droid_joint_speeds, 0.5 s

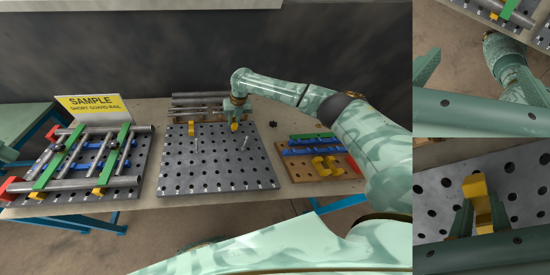R joints 80 39 -80 78 110 -105 82, 558 -264 66, -1 0 -100, -19 -98 1, 24. L joints 169 66 -141 123 -97 114 -172, 348 332 326, 0 -1 -100, 0 -100 1, 110. Torso joints 335. Base. Head -15 51. Camera 141 -20 524, 61 -16 -77, -26 -97 0

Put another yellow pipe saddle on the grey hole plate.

[-0.07, 0.02, 0.01, 0.05, -0.15, 0.12, -0.04, 1.00, 0.00, 0.00, 0.00, 0.00, 0.00, 0.00, 0.00, 0.00, 0.000, 0.000, 0.000, 0.000, 0.00, 0.00]
